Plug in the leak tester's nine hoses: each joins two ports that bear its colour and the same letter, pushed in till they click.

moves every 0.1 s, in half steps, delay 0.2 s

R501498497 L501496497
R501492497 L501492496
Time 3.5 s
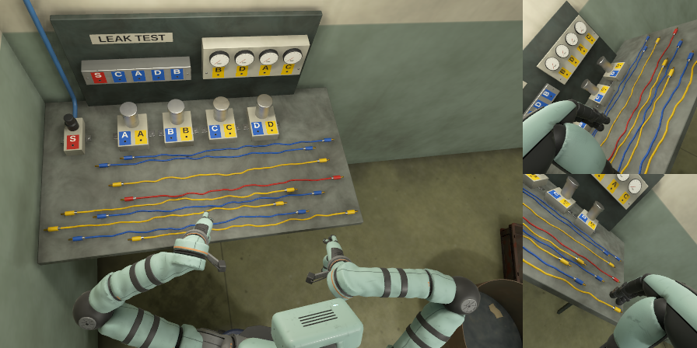C564 R586779314500600500519500598081t513490603i518589604m503590605e656735282 L499771324500600500481500402081t513510603i518411604m503410605e436763274

R503482495e499482490 L500482494e500484494
R502470493502500499500e498464482 L502470493502500499500e498466488
R501460491e497454480 L501460491e498450482
R500454494e497450480 L501454491e499440479
R501448496e497448478 L501446496e503432478
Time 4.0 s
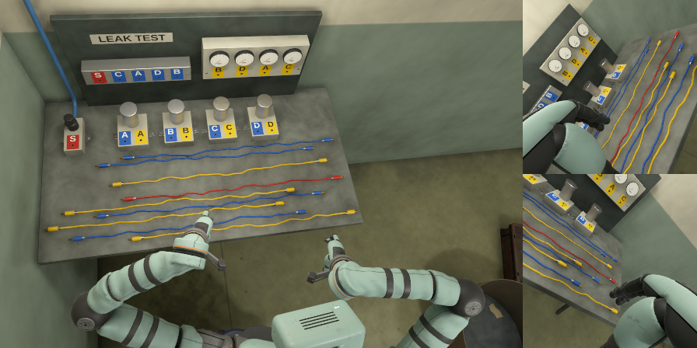C564 R586773313501600500518499598081t513490603i518589604m503590605e656728278 L499765324501600501481501402081t513510603i518411604m503410605e436757272

R502450499e497450480 L501448497e503434478
R503454501e498454482 L502454499e501438478
R504460499e499458485 L502458499e501442478
R501460497e497460486 L501460497e501442478
R501458497e497458486 L503458495e503440478
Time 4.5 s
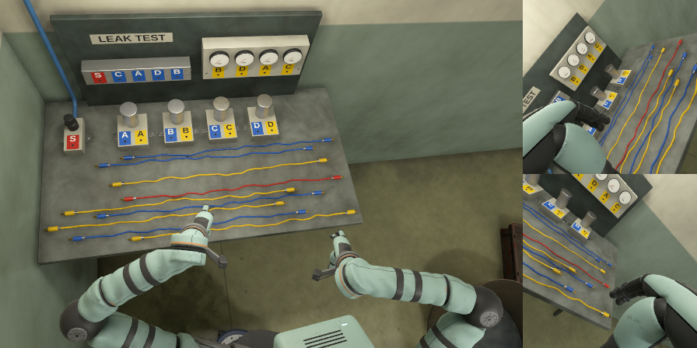C564 R586761313501600500519500598081t513490603i518589604m503590605e655716273 L499753323501600500481500402081t513510603i518411604m503410605e436742267

R501460497e498458488 L503458497e504440480
R503462497e498460488 L501462497e504442480
R503460497e498460488 L501460497e504440480
R502458499e496460489 L501456497e506436479
R502460499e497460491 L502460499e506436479
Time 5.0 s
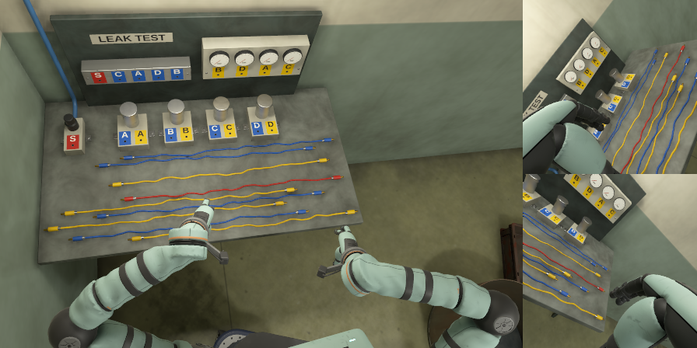C564 R586750313501600500519500598081t513490603i518589604m503590605e654704269 L499742323501600500481500402081t513510603i518411604m503410605e437726261

R501460497e497458491 L502458499e507434478
R502460499e497458491 L501458497e509432478
R504458499e497458491 L503458497e510434480
R504458499e497458491 L504458499e513434481
R502460499e497458491 L502460499e513434481
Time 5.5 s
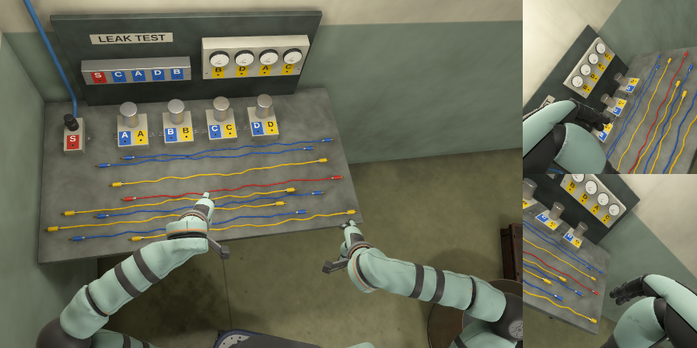C564 R586738313501600500519500598081t513490603i518589604m503590605e652690265 L499730323501600500481500402081t513510603i518411604m503410605e439704254

R502462499e497460492 L502460499e513434481
R502466499e498460494 L502464499500500500500e513436483
R502476499e499466496 L501476497e510444486
R502488499e499480498 L501486497e509462489
L502494499
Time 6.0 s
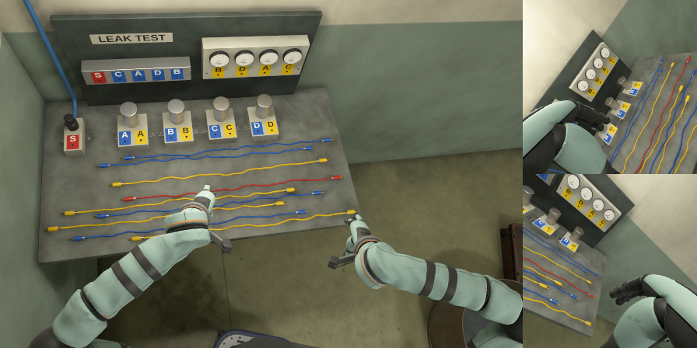C564 R586729314500600500519500598081t513490603i518589604m503590605e651679263 L499721324500600500482500402081t513510603i518411604m503410605e443687249

R501498497498500501500
R501494497
hold
hold
Lm500501500
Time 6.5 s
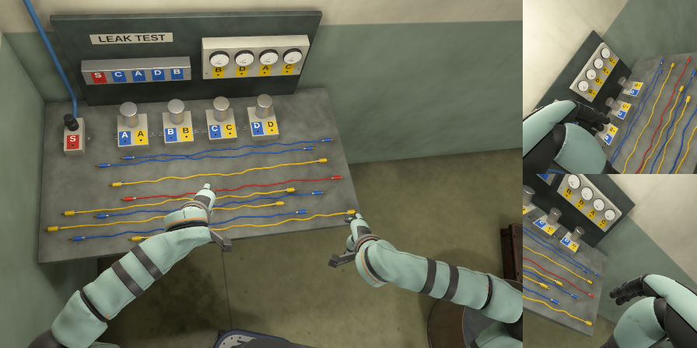C564 R586729314500600499518501598081t513490603i518589604m503590605e651678263 L499721325500600500481500402081t513510603i518411604m503410605e443685248

Li498500500m500513500
Li497500500m500540488
Li496500500m501546471
Li497500500m502535461
Lm502515469
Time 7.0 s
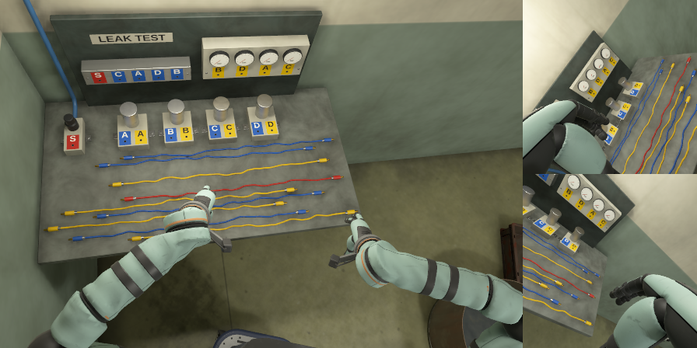C564 R586729314500600499518501598081t513490603i518589604m503590605e651678263 L499721324501600500481500402068t513510603i515411604m503448594e443685248

Li499500500
hold
hold
L499498498
L485508507501500504500
L463526521503500508500e482530515
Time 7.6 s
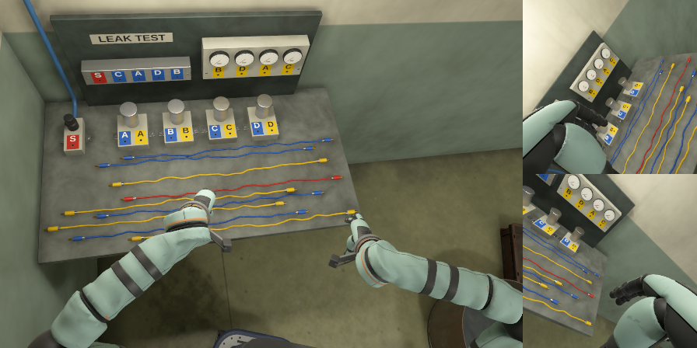C564 R586729314500600499518501598081t513490603i518589604m503590605e651678263 L499721324501600500481500402061t513510603i513411604m505463563e443685248

L437550538506498513500e466556524
L414574550508496518500e456582527
L395600552508494523500e452604527
L383624548509492527500e453626518
L384642537508490531500e461642509
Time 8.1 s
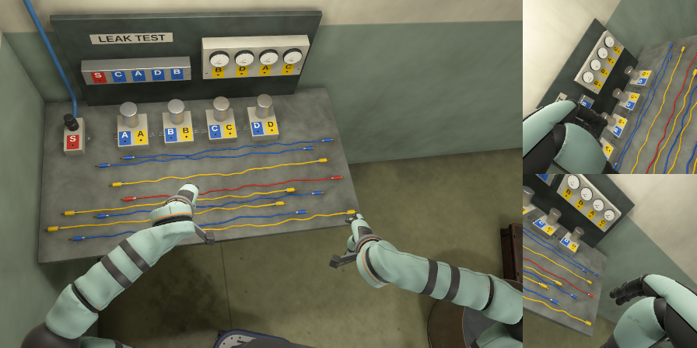C564 R586729314500600499518500598081t513490603i518589604m503590605e651678263 L486732333491600504483502402061t513510603i513411604m505463563e436697253

L388656517505488534500e470652491
L402660497504488537500e488654483
L417656480502486537500e500648468
L435642465501486534500e512636460
L454620457498488530500e519618456
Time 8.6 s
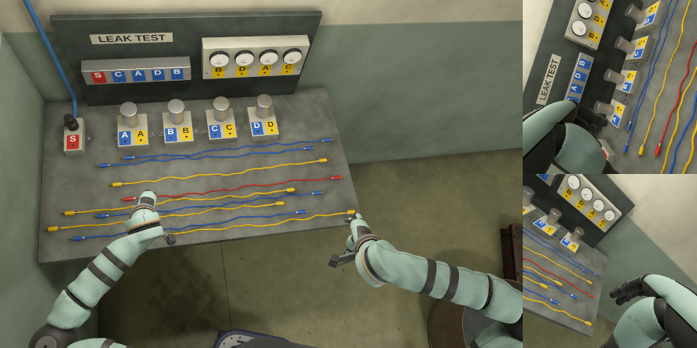C564 R586729314500600499518501598081t513490603i518589604m503590605e651678263 L452777341461592506492503400061t513510603i513411604m505463563e428744251

L471592457498490526500e524594460
L483564463498492520500e523568469
L492536475498496511500e516542480
L498514488e508518491
hold
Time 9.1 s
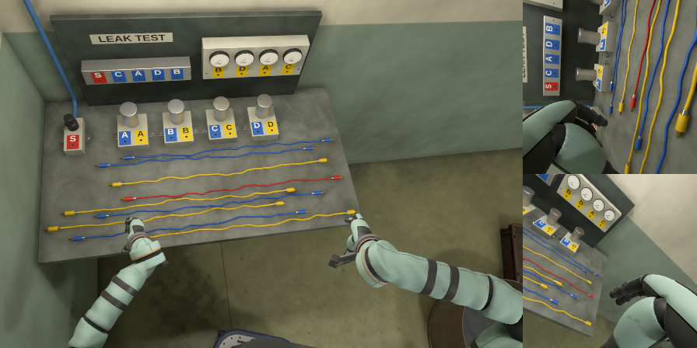C564 R586729314500600499518501598081t513490603i518589604m503590605e651678263 L441802331442582500500501400061t513510603i513411604m505463563e432765242

L501496497
hold
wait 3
L503492495
hold
hold
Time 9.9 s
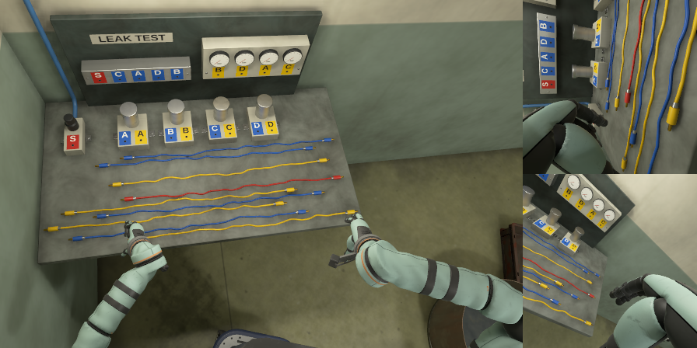C564 R586729314500600499518501598081t513490603i518589604m503590605e651678263 L441804330441580499501500400061t513510603i513411604m505463563e433767241

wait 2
Ri498500500m500490501
Ri497500500m500463490
Ri496500500m501451469
Ri497500500m502463462
Rm501483471
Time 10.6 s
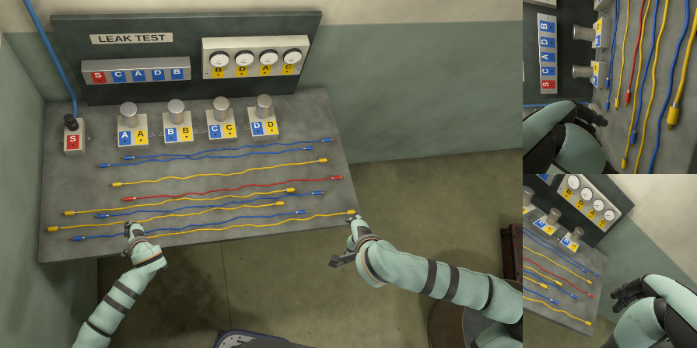C564 R586729314500600499518501598074t513490603i516589604m503564601e651678263 L441804330441580499501500400061t513510603i513411604m505463563e433766241

Ri499500500
Rm500498494
Rm500500496
R501498497501500502500
R497502497499500504500
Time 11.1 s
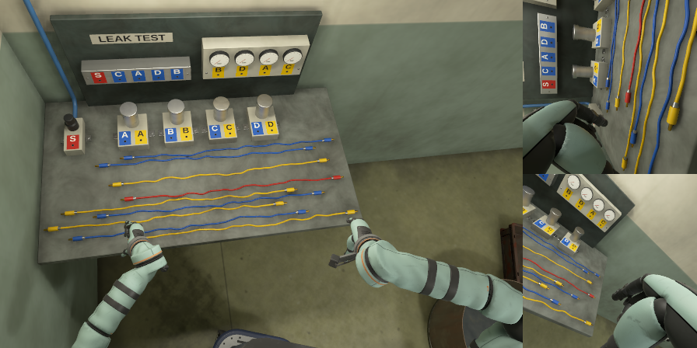C564 R586729314500600499518501598061t513489603i513589604m505537564e651678263 L441804330441580499501500400061t513510603i513411604m505463563e433766241

R485508494496498512500
R470516493491496522500e502514512
R454524490487496530500e501520516
R440526486482496540500e503528522
R428524480476496553500e509540527
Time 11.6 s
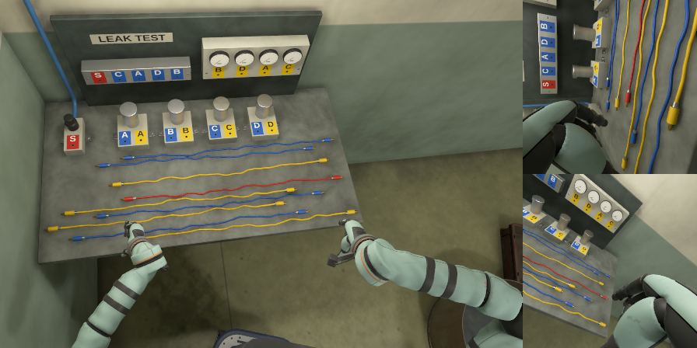C564 R578733313485599493516509598061t513489603i513589604m505537563e652681266 L441804330441580499501500400061t513510603i513411604m505463563e433767241

R418516475469498563500e510548530
R410506471462504574500e511558532
R406488471454510583500e513564532
R409466476447516592500e513574532
R422442488437522600500e514582529
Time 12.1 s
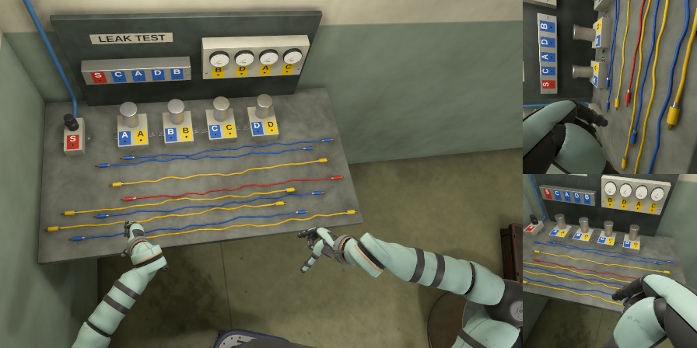C564 R556736306438572469503541591061t513489603i513589604m505537563e653691272 L441804330441581499501500400061t513510603i513411604m505463563e433767241

R441422507426528605500e515594526
R469408534419534610500e514596523
R505404564410540613500
R543414595400544616500
R581436620395544620500
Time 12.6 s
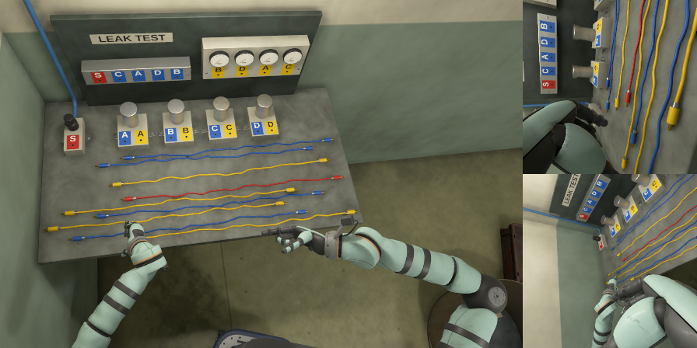C564 R540711313411458485456576547061t513489603i513589604m505537563e657718280 L441804330441581499501500400061t513510603i513411604m505463563e433767241

R615476634390544624500e501626496
R644524639389546626500e494622489
R662576629395548626500e490614482
R669624605400552623500e487614475
R666658573408556616500e485608467
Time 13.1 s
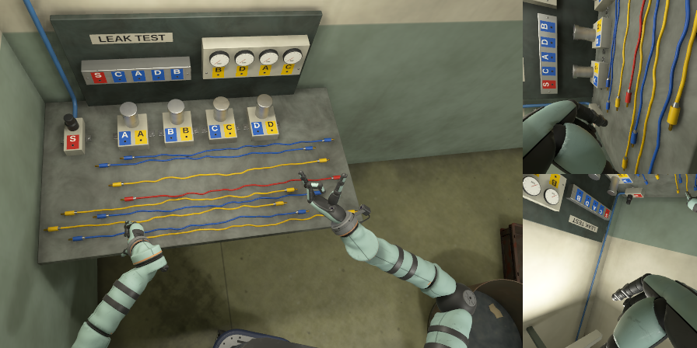C564 R574710352504436576404520521061t513489603i513589604m505537563e657748278 L441804330441581499501500400061t513510603i513411604m505463563e433767241

R654684537418560606500e485600461
R635692501425562597500e481590458
R615688472433562584500e481580456
R593674450441560569500e479570456
R574654437448558558500e480562458
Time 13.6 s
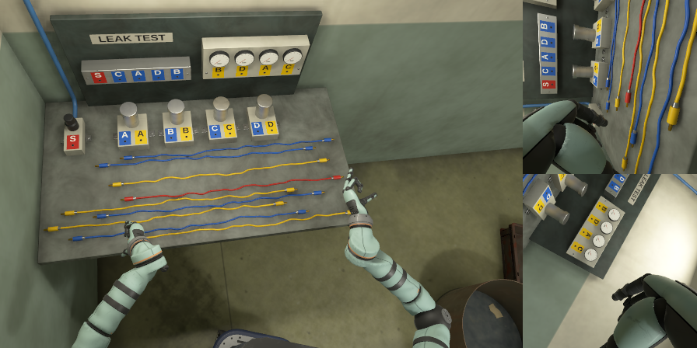C564 R612757361563528573433472569061t513489603i513589604m505537563e655769270 L441804330441580499501500400061t513510603i513411604m505463563e433767241

R559632431454552545500e481552462
R545610432461544534500e482544466
R534586438469538525500e484534472
R523562450475530519500e486524477
R515540463483520512500e490516484
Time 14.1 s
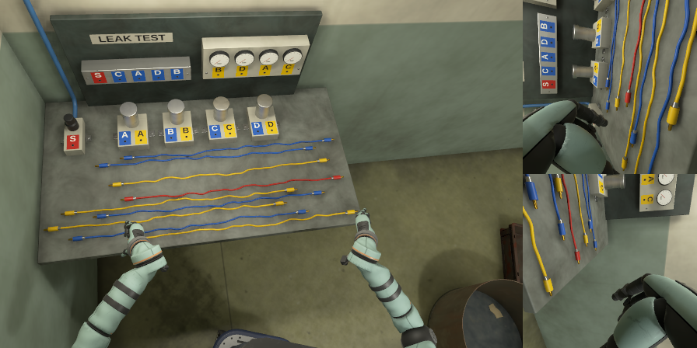C564 R630798341560579514486492599061t513489603i513589604m505537563e651786256 L441804330441581499501500400061t513510603i513411604m505463563e433767241

R509522478492510507500e495510491
R505506490497504503500e497504497
Re498500501
hold
hold
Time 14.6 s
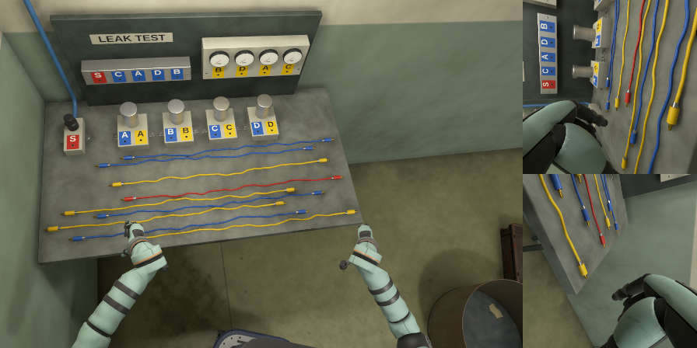C564 R632804336555583502496500600061t513489603i513589604m505537563e649789254 L441804330441580499501500400061t513510603i513411604m505463563e433766241

hold
hold
R503496497
R503494495
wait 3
B502501500
B508503502
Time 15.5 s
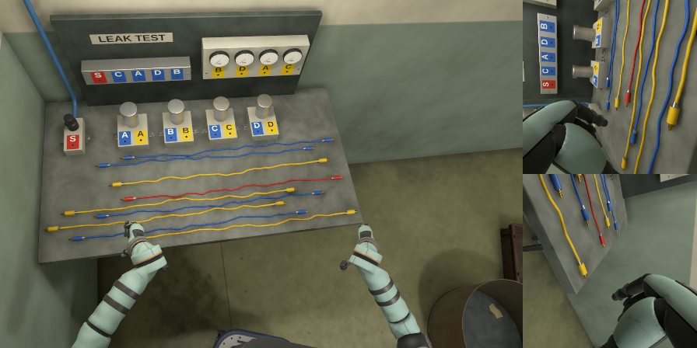C564 R632804335555583502496500600061t513489603i513589604m505537563e650789254 L441804330441580499501500400061t513510603i513411604m505463563e433767241

B518506504
B528510506
B536514508
B544517510
B551520512
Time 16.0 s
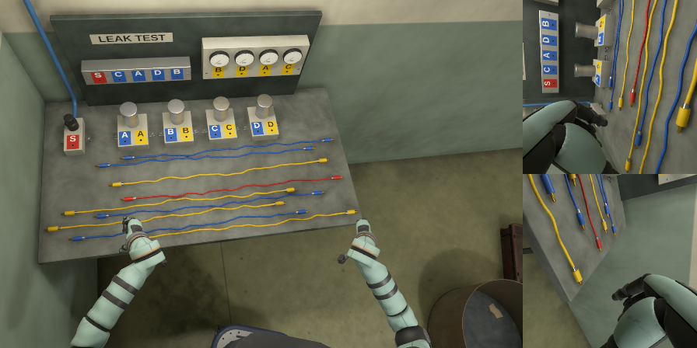C564 R630803342555583503495499600061t513489603i513589604m505537563e648789262 L439803334441580499502501400061t513510603i513411604m505463563e431767247

B556522513
B560523513
B562523514
B562523514
B561523514
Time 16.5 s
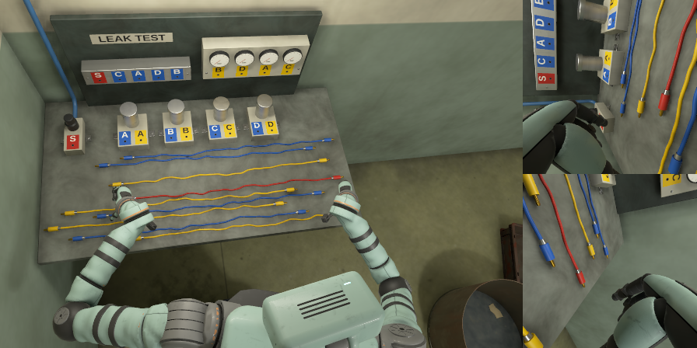C564 R616804381555583506490500600061t513489603i513589604m505537563e638789305 L426804363441581496507500400061t513510603i513411604m505463563e422767277

B558523513
B553521512
B548518511
B541515509
B533512507
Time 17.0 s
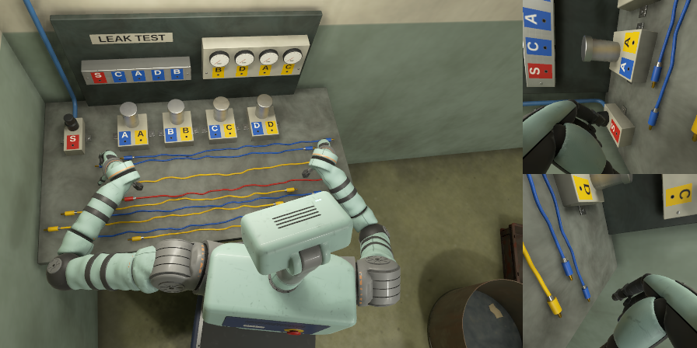C564 R601804417555583508485500599061t513489603i513589604m505537563e627789340 L412804390441581492512500401061t513510603i513411604m505463563e413766302

B524509505
B514506504
hold
hold
hold
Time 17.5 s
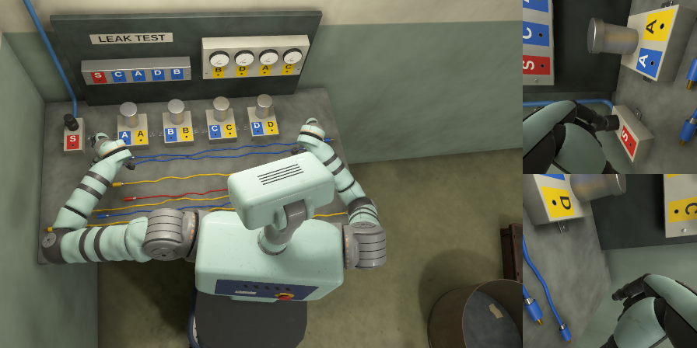C564 R594804433555583509483500599061t513489603i513589604m505537563e623789353 L405804402441580491514499401061t513510603i513411604m505463563e409766311

hold
hold
hold
hold
hold
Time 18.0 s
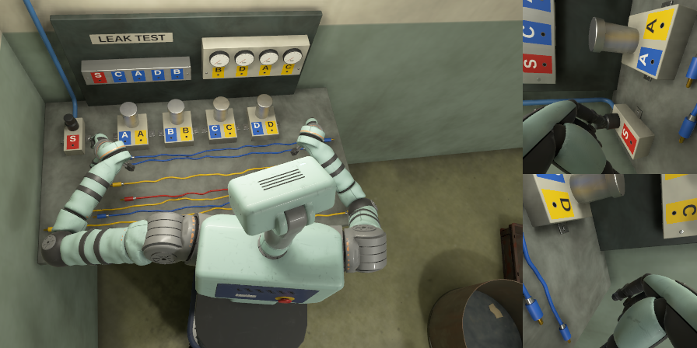C564 R594804432555583510483500599061t513489603i513589604m505537563e623789354 L406804401441580491514500401061t513510603i513411604m505463563e410767312

hold
hold
R501502497t500504501i500497501 L502500499t500497501i500504501
R502506499t500508501i500492500 L502506499t500492501i500509501
R501508497t500511497i500489496 L502508499t500489497i500511496
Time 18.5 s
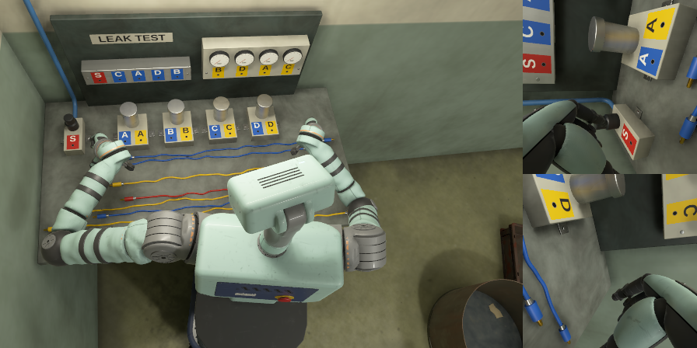C564 R594804432555583510483500599061t513490603i513589604m505537563e623789353 L406804401441580491514500401061t513510603i513411604m505463563e410767312

R501510496t500512491i500488490 L502508499t500488492i500513488
R501512496t500512487i500489487 L501510497t500489487i500511487
R503514495t500510489i500490491 L501514497t500490489i500509491
R503518495t501511494i501490496 L502516499t501489493i501510497
R501520496t501510497i501490499 L502518499t501490497i501510499
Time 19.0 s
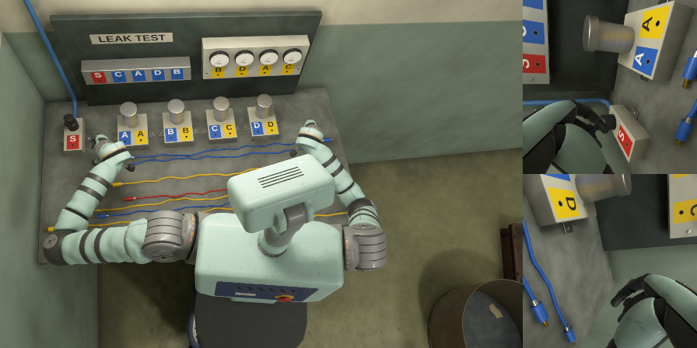C564 R594807432555583509483500599034t513507595i513570594m505537563e623789352 L406807401441580491514500401034t513493595i513431593m505463563e411768312

R501522496t500505499i500495500 L502520499i501505500
R503522495i500496500 L502522499t500497500i500503500
R503522495 L501520497
R503518495t500501500 L501516497
R501516496t500502500 L504516499t500498500
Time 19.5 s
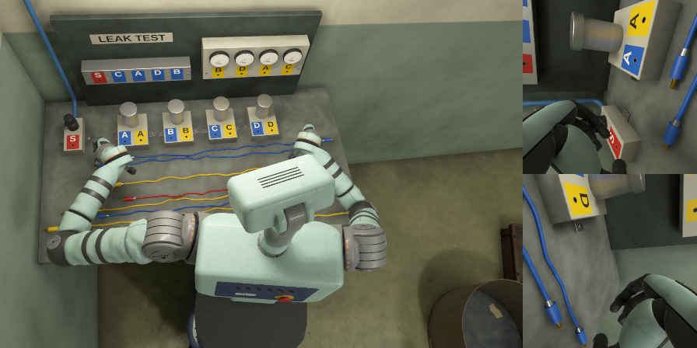C564 R594814431555583509483500599019t513517590i514560592m505537563e624791350 L405814401441580491514500401018t514482591i514441592m505463563e412771312

R501514496i500496499m500500499 L502514499t500498499i501504499
R501512496t501510497i502489495m501500497 L502510499t501489496i502512495m500500498
R503510497t500502499i500498499m501500500 L502506499t500499499i500502499m500501500
R503508497t500500501i499504501m500500501 L501504497t500501501i499496501
R501506497 L501504497m500500501
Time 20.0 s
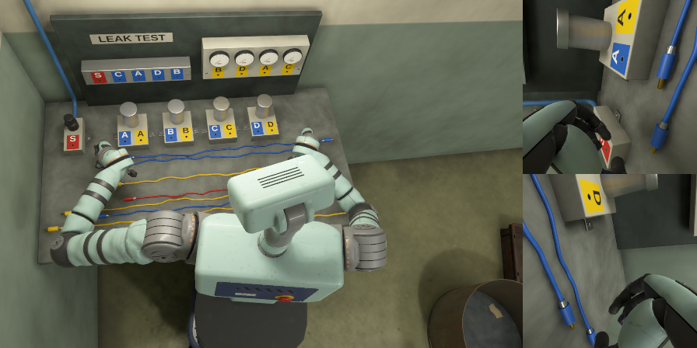C564 R594819430555583510483500599009t514523589i515552589m505537561e624791349 L406819402441580491514500401008t514476589i515448589m505463562e413773312

hold
R501498497 L502498499
hold
hold
R504510501 L504508499501500502500
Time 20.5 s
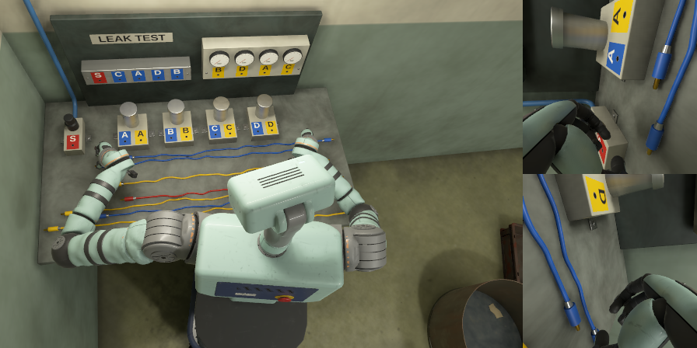C564 R594820430555583510483500599014t514521591i514559591m505537562e624791349 L406820402441580491514500401014t514479591i514442591m505463563e414773312

R506522504 L504522499
R506534506500502500500e502496506 L504534499
R506540506 L504540499
R506536504 L504536501
R503530501 L502528499
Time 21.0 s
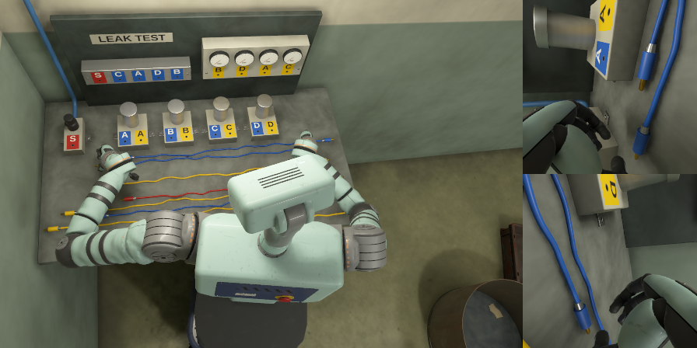C564 R595828432555583509484500599014t514521591i514559591m505537562e624791349 L406828402441580491514500401014t514479591i514442591m505463563e416777312

R501524497 L501522497
R501518497 L503518497500502500500
L501508497
R501500497
hold
